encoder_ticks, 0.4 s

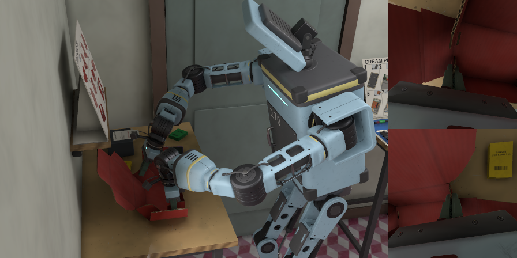R joints 92 28 -97 84 59 -63 67, 598 -137 62, 43 3 -90, 0 -100 -4, 3. L joints 84 16 -83 71 75 -88 49, 514 80 39, -9 1 -100, -11 -99 0, 2. Torso joints 495. Base. Camera 753 1320 1089, -21 -84 -50, -97 24 0
3097,2364,941,3003,2717,1333,2805,3,2998,2226,1103,2857,2907,1041,2602,2,495,0,0,2048

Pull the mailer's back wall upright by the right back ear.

3043,2387,871,3180,2292,1258,3132,4,2999,2224,1103,2854,2908,1040,2600,4,494,0,0,2048
